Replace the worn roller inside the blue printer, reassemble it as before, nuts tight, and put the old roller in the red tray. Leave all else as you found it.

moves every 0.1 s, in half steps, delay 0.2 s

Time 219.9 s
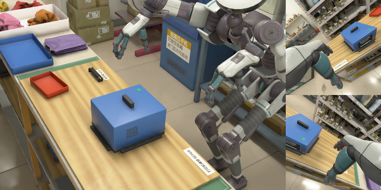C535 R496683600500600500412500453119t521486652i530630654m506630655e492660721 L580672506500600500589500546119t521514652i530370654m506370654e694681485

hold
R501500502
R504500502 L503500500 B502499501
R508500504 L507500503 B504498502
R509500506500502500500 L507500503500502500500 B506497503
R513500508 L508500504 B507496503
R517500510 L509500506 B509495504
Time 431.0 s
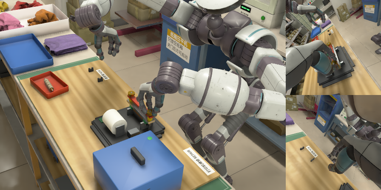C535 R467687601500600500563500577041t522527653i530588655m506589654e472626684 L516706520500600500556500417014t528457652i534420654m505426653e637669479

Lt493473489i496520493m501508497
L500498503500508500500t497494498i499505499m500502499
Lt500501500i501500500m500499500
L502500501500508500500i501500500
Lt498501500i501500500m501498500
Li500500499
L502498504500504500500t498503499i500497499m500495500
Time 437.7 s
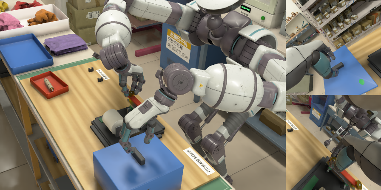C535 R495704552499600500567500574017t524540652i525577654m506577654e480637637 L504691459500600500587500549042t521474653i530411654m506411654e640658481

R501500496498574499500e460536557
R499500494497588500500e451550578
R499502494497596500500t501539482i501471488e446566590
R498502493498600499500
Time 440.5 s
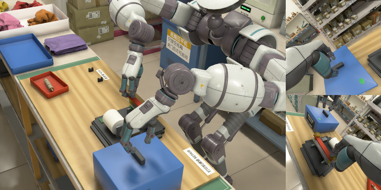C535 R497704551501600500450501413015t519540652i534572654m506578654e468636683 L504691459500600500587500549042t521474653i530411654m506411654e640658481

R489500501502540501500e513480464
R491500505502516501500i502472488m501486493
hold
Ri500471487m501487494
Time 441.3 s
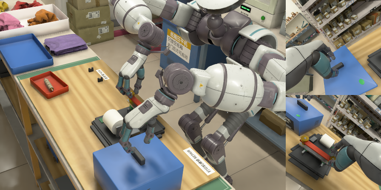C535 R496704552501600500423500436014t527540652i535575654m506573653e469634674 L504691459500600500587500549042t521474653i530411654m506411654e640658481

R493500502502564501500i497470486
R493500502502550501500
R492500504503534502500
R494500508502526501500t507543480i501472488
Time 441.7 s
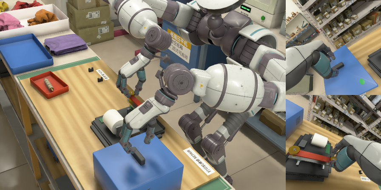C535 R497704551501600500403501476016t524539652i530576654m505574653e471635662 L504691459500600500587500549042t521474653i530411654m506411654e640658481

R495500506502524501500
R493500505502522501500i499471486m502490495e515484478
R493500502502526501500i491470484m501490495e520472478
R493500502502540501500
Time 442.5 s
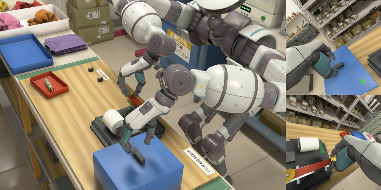C535 R496704550501600499403501524016t519538652i530573653m505576654e477631649 L504691458500600500587500549042t521474653i530411654m506411654e640658481

Rt517544479i496475487
R498498506
hold
Rt513545478i495473486m501487494
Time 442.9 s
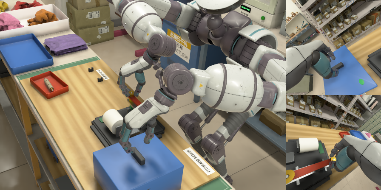C535 R496704551501600499402501521016t522538653i533572653m506576654e478631648 L504690460500600500587500549042t521474653i530411654m506411654e640658481

R497500500500510500500
R497500500500528500500
R497500500500544500500
R497500500500550500500e515500466
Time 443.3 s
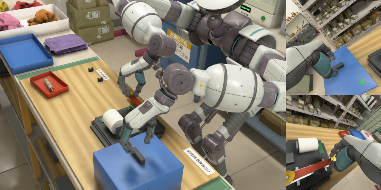C535 R497704551501600499403501525015t522538652i534572653m507576654e478631648 L504691459500600500587500549042t521474653i530411654m506411654e640658481

R498498503502546501500t517545478i495474487
R502498504501534498500t494530485i496480491m500482493e516490477
R507498501500522500500t492519491e518482484
R510496500500518500500t492519491i498476489m500485494e518478487
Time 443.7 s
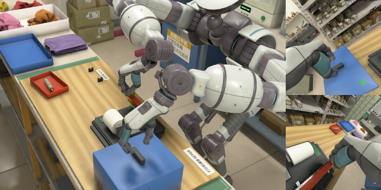C535 R495704550501600499415501552000t536561644i532568652m507575654e480631641 L503691459500600500587500549042t521474653i530411654m506411654e640658481

R510498497502516501500t492520490i496474488m500485494e517482485
R510498497502516501500t492521489i495472487m500484493e512492484
R510498497500522500500m500483493e510498485
R511500499501534498500t493521488i499470486e520486478
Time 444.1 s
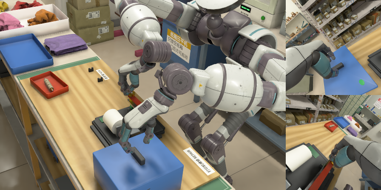C535 R495704551501600499423501564000t535562645i532571654m507573654e483627639 L504691459500600500587500549042t521474653i530411654m506411654e640658481

R511500499501538498500m501482492e529474477
Rt494522488e521480483
R514500496500508500500i499469485m500483492
hold
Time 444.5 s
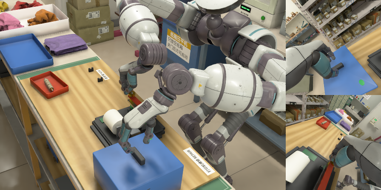C535 R494704551501600499440501580000t534562645i530572654m507572655e487624636 L503691459501600500587500549042t521474653i530411654m506411654e640658481

Rm500482492
R503498500500500500500
Rt494522488i499468485
R505500497t494523487
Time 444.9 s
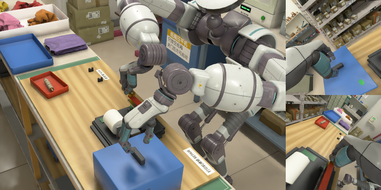C535 R495704551500600499441501581000t534563646i530572654m505572655e488623635 L503691459501600500587500549042t521474653i530411654m506411654e640658481

Rm501484492
Ri499467484
R509500492500498500500t496518490i499471486m501487493
R513498490502492501500t492498500i500488494m501498497
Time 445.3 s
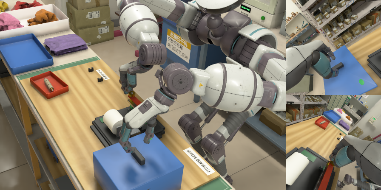C535 R494704552500600499441501580000t534563646i529572655m505570654e487624636 L504691459500600500587500549042t521474653i530411654m506411654e640658481

R515498491502484501500t488475506i500507500m500511500
R511500493501474498500t487466507i499515501m500513500
R507502498501462498500t487464507m501515500
R508504499500450497500t486459508m501509500
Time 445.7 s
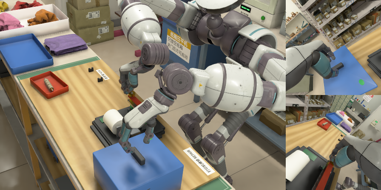C535 R495703551499600500434499575000t533562645i530576655m505576654e488623635 L504691459500600500587500549042t521474653i530411654m506411654e640658481

R514508498500432497500t485457508i500502500m501503501e485490542
R511512499501416498500t487459507e477492558
R507516501501406498500t488464504i500499499m500499500e468502572
R500510500500402500500t500497501e446536587
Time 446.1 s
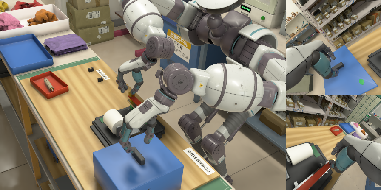C535 R495702551500600500409500542032t522534651i530587656m506587655e486621642 L504691459500600500587500549042t521474653i530411654m506411654e640658481

R499500502498400499500t505514500e438554597
R498500503498402499500t507519500
R500498503498412499500e459540593
R502500501497432498500t502506500
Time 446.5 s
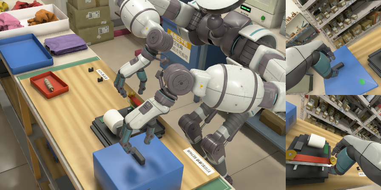C535 R496704551500600501404500472044t518521653i530586655m506586654e476627658 L504691459500600500587500549042t521474653i530411654m506411654e640658481

R501500498497456498500
R500502500498480499500
R500500500
hold
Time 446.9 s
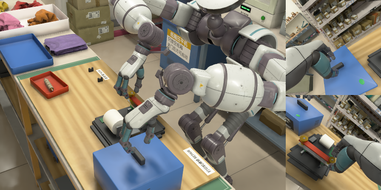C535 R496704551500600501424500435036t521530653i530586655m506586654e470634673 L504691459500600500587500549042t521474653i530411654m506411654e640658481

hold
R504506501t500502500i500497500m500498500
R507510501t500505500i500494500m500496500
Ri500494500m500496500
Rt500505500i500494500m500496500
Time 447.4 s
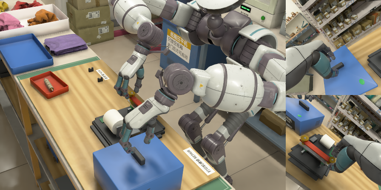C535 R496704551500600500425500434035t521530653i530586655m506586654e469635674 L504691459500600500587500549042t521474653i530411654m506411654e640658481

R500500500t500504500i500494500m500496500
Rt500499500i500499500m500496501
Rm500496500
Rm500495500
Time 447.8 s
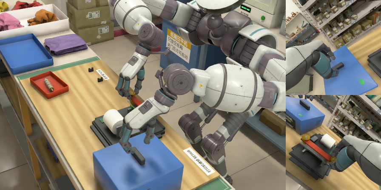C535 R497705551500600500425500434026t521534654i530580655m506581654e469635673 L504691459500600500587500549042t521474653i530411654m506411654e640658481

Rm500494500
Rm500495500
Rt500502500i500497500m500499500
Rt501517495i500488496m500496497
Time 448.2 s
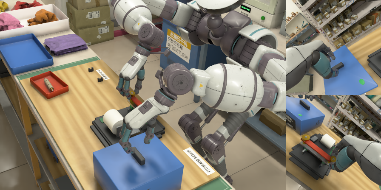C535 R497705551500600500425500434024t521533653i530580655m506575655e469635673 L504691459500600500587500549042t521474653i530411654m506411654e640658481

Rt503532489i500478492m500491495
Rt504534488i500477491m501489495
R500498500499504502500i499478492
R500498500499522502500e508484483
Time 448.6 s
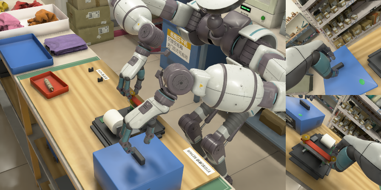C535 R497705551500600500425500434018t521537653i531577654m505573654e469635673 L504691459500600500587500549042t521474653i530411654m506411654e640658481

R500498500500542500500e510492459
R498498499500552500500t505536486i498476490m500488494e505512445
R499500502500554500500t508540483i498473489m500485493
R499500502502554501500t512544480i498472488m501483492
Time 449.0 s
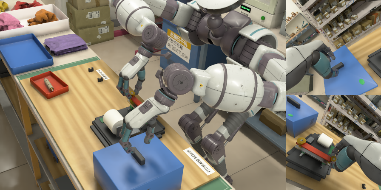C535 R497705551500600500413500451018t518537653i531576654m506574655e470634669 L504691459500600500587500549042t521474653i530411654m506411654e640658481

R499500504502552501500t515544480
R500498503502542501500i499474488m501481491
R500500503503528500500t519545480e515488468
R499500502500494500500
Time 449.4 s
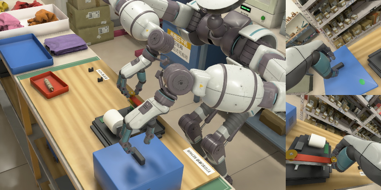C535 R497705551499600499401499486017t511537652i528574654m507576655e472634658 L504691459500600500587500549042t521474653i530411654m506411654e640658481

R498498496t518543480i493474488m501489495
R498498493498492499500t517544479i491474487m501492496
Rt516544479i492472486m501494497
hold
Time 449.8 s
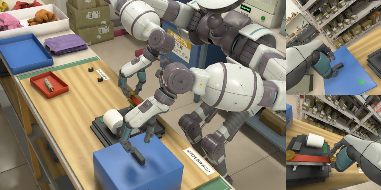C535 R497705552499600499401499486012t516539652i534575654m505567652e473634657 L504691460500600500587500549042t521474653i530411654m506411654e640658481

Rt517540483i495471487m501494497
R501498493501494498500t508519495i496487496m500497499
R501496493502488497500t499500500i501499500m499500500
R501494496502480497500t500500499i505498500m500501500
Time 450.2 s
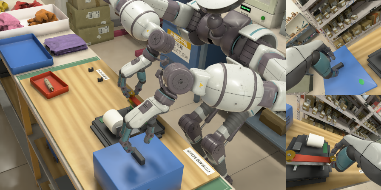C535 R497705551499600499401499486014t516539652i529578655m505567652e473634657 L504691459500600500587500549042t521474653i530411654m506411654e640658481

R504492495500472497500i501499500
R504492498498456499500t500500499i501500499m501501499
R504494498498438499500t500499500i501500499m500501499
R502496497498436499500t501495501i501504499m500507500e479526562
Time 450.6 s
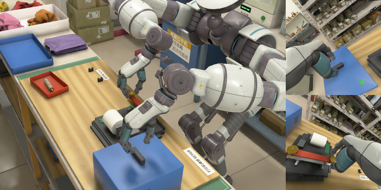C535 R497704551500600500405500470017t515537652i533579655m505569653e471635661 L504691459500600500587500549042t521474653i530411654m506411654e640658481

R504498495498448499500t503493501i499507499m500516501
R505498497498468499500t505494501i499509499m501518501
R501500498t504497501i496505500m501512501
Ri496500500m501503501
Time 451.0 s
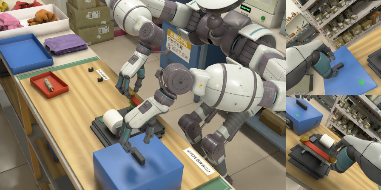C535 R497704551500600500424500435030t517532652i534585654m505580653e467640672 L504691459500600500587500549042t521474653i530411654m506411654e640658481

Rt501500500m500498501
R500500500500500500500t501500500i499498500
hold
R500502500t501502500m500498500
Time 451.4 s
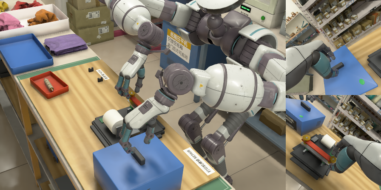C535 R497704551501600500426500433036t520530653i530587654m505587654e467641674 L504691459500600500587500549042t521474653i530411654m506411654e640658481

R497506500t501504500i500497500m500495500
R497508500
R497506500t500504500i500497500m500495500
Rt500504500i500497500m500495500
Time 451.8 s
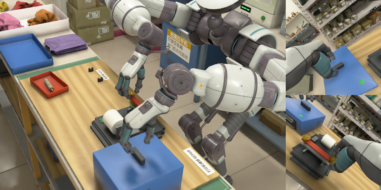C535 R497704551500600500426500433031t521532653i530585654m505583654e467641674 L504691459500600500587500549042t521474653i530411654m506411654e640658481

Ri500497500m500495500
Rt500499500i500497500m500495500
Rt500498500i500496500m500495500
Ri500501500m500495500
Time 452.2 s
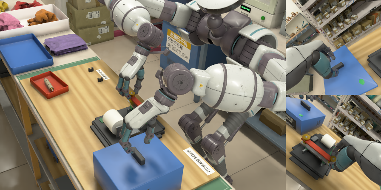C535 R496705551500600500426500433024t521535653i530582654m505578654e466642674 L504691459500600500587500549042t521474653i530411654m506411654e640658481

Rm500495500
Rt501511497i500493498m501497498
Rt503527492i499482495m501492496
Rt503528491i499482494m501492495
Rt503530490i499481494m501490496
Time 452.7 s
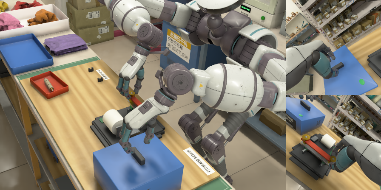C535 R496705551500600500426500433023t521534653i530582654m505573655e466642674 L504691459500600500587500549042t521474653i530411654m506411654e640658481

Rt503530489i500480493m501490495
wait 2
R500500500500522500500e509484479
R500500500500544500500
R500500500502554501500t504531488i498479492m500488494
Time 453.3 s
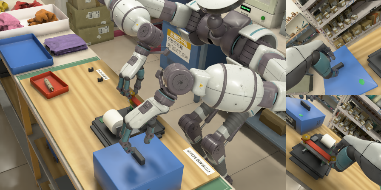C535 R496705551500600500426500433017t522538652i531578654m506573654e466642674 L504691459500600500587500549042t521474653i530411654m506411654e640658481

R500500500502556501500t507536485i498477491m500485493e522474441
R499500502502556501500t510540483i498475490m500482492
R499500502502552501500t513542482i498475490m501481491
R499498502502540501500t515541482
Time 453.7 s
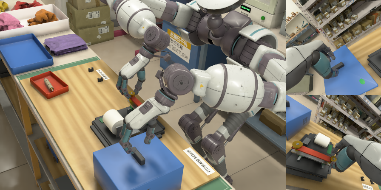C535 R497705551500600499407500464018t515538652i531577654m505575655e470637664 L504691459500600500587500549042t521474653i530411654m506411654e640658481

R498498499503526500500t516541481i496475489m502489494e512490472
R498498499503520500500
R498498499500518500500
R501498498500518500500t519541481i500473489m501490495
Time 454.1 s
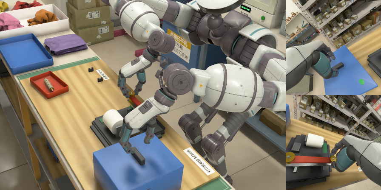C535 R497705551500600500400500492012t513540651i532576654m505569653e473635656 L504691459500600500587500549042t521474653i530411654m506411654e640658481

R500500500500496500500
R500500500
Rt521541481i497473488
hold
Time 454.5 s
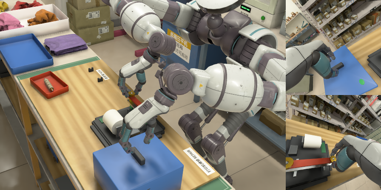C535 R497705551500600500400500499012t513540651i533577654m506569653e474635654 L504691459500600500587500549042t521474653i530411654m506411654e640658481

hold
R498500493500512500500t519541480i493472487m501494497
R498500493500522500500
R498500493501518498500
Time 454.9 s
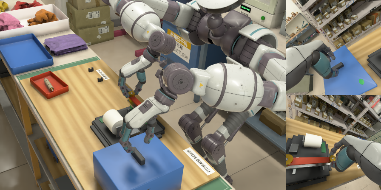C535 R497705552500600500400500497011t516540652i536576654m506566652e473635655 L504691459500600500587500549042t521474653i530411654m506411654e640658481

Rt510539482i505473489m500493496
hold
hold
R499496489500494500500t508518494i502486495m500501500
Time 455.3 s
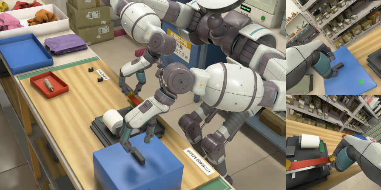C535 R497705553500600500400500507010t517541651i524578653m506564651e474635652 L504691459500600500587500549042t521474653i530411654m506411654e640658481

R499494489500486500500t503497501i498500500m500503502e501492508
R497492488500478500500i498500500e496494517
R497492488500468497500t504497501i498500500m500503502e492500527
R499494489498454499500t503499501i499500500m500504501e485506542
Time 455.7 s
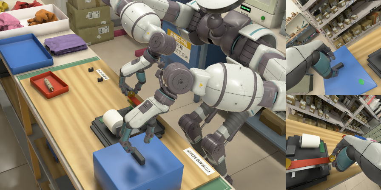C535 R497705553500600501400500504007t513543650i527579654m506562649e474634653 L504691459500600500587500549042t521474653i530411654m506411654e640658481

R499496489498442499500t502499500i499500500e479512555
R499496489498432499500t502495500i500504499m500510501e476520565
R502500491498430499500t504491500i501509499m500518502e475526570
R502500494498440499500t506491501i504511500m501523504e481526556
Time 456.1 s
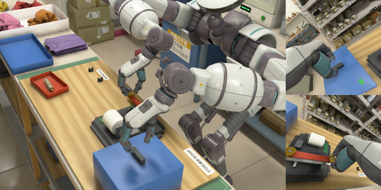C535 R496704552500600501404500473014t515538652i524581654m506564650e471635661 L504691459500600500587500549042t521474653i530411654m506411654e640658481

R502502494498456499500t504494501i503506501m501528506
R501504496498476499500t502499501i502500501m500512503
R500502500498490499500i503497501m499500502
Ri502497500
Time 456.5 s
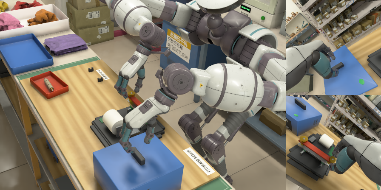C535 R496704551499600501423500436040t521529652i527592654m507586653e467640672 L504691459500600500587500549042t521474653i530411654m506411654e640658481

Ri502497500m500495500
Ri501497500
Rt500501500
R500502500t500502500i500497500m500496500
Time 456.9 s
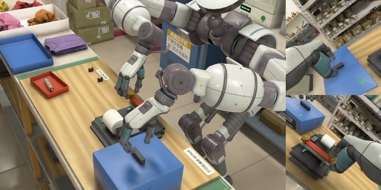C535 R496704551499600501426500433038t521530653i529589655m506587655e467641673 L504691459500600500587500549042t521474653i530411654m506411654e640658481

R500506500t500504500i500494500m500495500
R500508500t500504500m500495500
Rt500504500i500494500m500495500
Rt500504500i500494500m500495500
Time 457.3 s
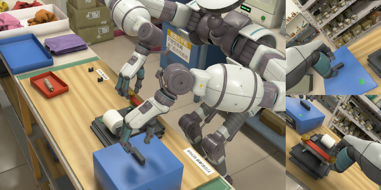C535 R496705551500600500426500433030t521532653i530583655m506582655e467641673 L504691459500600500587500549042t521474653i530411654m506411654e640658481

Ri500499500m500495500
Rt500499500m500495500
Rm500495500
Rm500495500
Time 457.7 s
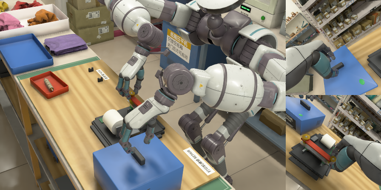C535 R496705551500600500426500433023t521535653i530580655m506576655e466642673 L504691459500600500587500549042t521474653i530411654m506411654e640658481

Rt501509498i500493498m500498498
Rt502523494i499484495m500494497
Rt503530490i499480493m500492495
Rt503532488i499478492m500490495
Rt504531489
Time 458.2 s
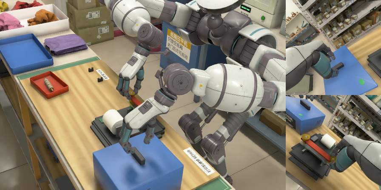C535 R496705551500600501426500433019t521536653i530579655m506573654e466642673 L504691459500600500587500549042t521474653i530411654m506411654e640658481

R500498500i499477492m501490496
Rt504531489
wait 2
R500498500500522500500
R500498500500546500500e515474458
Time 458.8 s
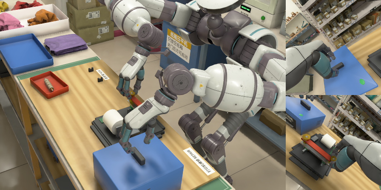C535 R496705551500600500426500433018t521537653i530578655m505572654e466642673 L504691459500600500587500549042t521474653i530411654m506411654e640658481

R500500500500554500500t505536486i499475490m501489495
R500500500500554500500t508540483i499473489m501486493
R500500503502556501500t511544480i500471487m501483492e521480442
R500500503502554501500t514544481i500472488
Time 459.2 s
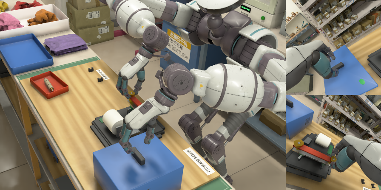C535 R496705551500600499409500459018t515537652i529576654m506574655e469638666 L504691459500600500587500549042t521474653i530411654m506411654e640658481

R500498503503540500500m501481491
R500498500501526498500t516543481m501487493
R500498500501520498500
R501498498500520500500t519544480i505470487m501489494
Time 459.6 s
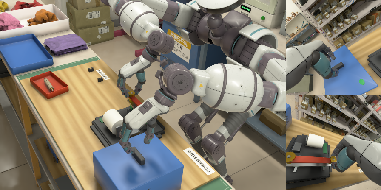C535 R496705551500600500400500491015t512538652i525577654m505570653e472636656 L504691459500600500587500549042t521474653i530411654m506411654e640658481

R502498494502518501500m501495498e511492476
R502498491502516501500
R500498490500510500500
hold
